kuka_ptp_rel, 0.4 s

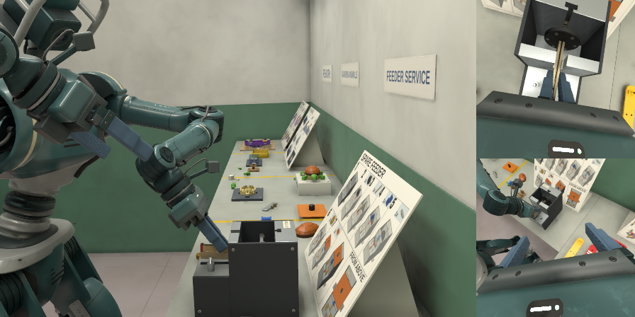R joints -12 67 54 127 -69 90 -21, 343 -336 1161, 51 54 -67, 78 -63 8, 110. L joints 80 -2 -99 99 -136 94 108, 432 -85 925, 58 5 -81, 8 -100 0, 11. Torso joints 416. Base. Camera 606 -964 1263, -15 97 -18, 99 14 -4

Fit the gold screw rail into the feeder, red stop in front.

L: PTP_REL {A1 -1.07, A2 -0.13, A3 -1.86, A4 -0.12, A5 -2.20, A6 -0.98, A7 0.88}
L: GRIP(0.2)
